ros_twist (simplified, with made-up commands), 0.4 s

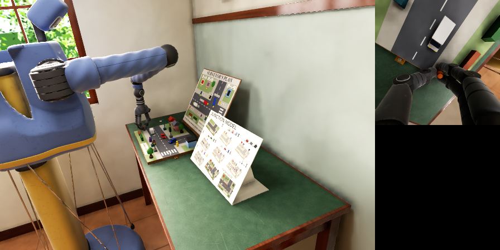R 489 318 41, -4 -2 -100, -89 -46 4, 1, tips 0 -13 176, 15 12 178, -15 10 178. Base. Camera 198 -1272 702, 34 85 -39, 91 -41 -10

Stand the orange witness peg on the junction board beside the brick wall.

twist: {linear: {x: -0.001, y: -0.002, z: 0.000}, angular: {x: 0.00, y: 0.00, z: 0.00}}
gripper: {position: 0.002}
thumb: {thumb_x: 0.000, thumb_y: -0.016, thumb_z: 0.003}
index: {index_x: 0.000, index_y: 0.015, index_z: 0.002}
middle: {middle_x: 0.000, middle_y: 0.012, middle_z: 0.002}
cmd_vel: {linear: {x: 0.000, y: 0.000}, angular: {z: 0.000}}
